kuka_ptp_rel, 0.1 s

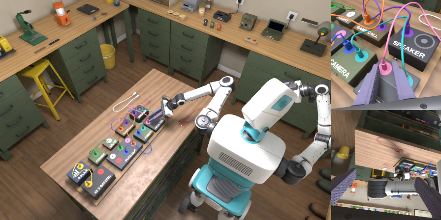R joints 85 20 -33 95 111 -96 -17, 382 21 381, -15 77 -61, -98 -19 0, 128. L joints 101 -1 109 136 97 20 -1, 45 611 78, -51 55 -66, 73 68 0, 28. Torso joints 359. Base. Camera -679 -2 1325, 52 36 -77, 58 -82 1

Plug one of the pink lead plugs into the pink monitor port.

L: PTP_REL {A1 2.04, A2 -1.68, A3 -5.35, A4 -0.39, A5 -9.30, A6 5.63, A7 5.03}
